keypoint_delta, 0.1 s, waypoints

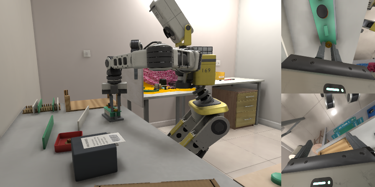R -32 108 1295, 0 100 0, 1 0 -100, 110. L -120 218 878, 0 100 0, 100 0 8, 20. Base. Camera 1022, 0 17 99, 100 2 0

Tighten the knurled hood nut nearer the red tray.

R499500500 L497500501477500485523500515 B501500500
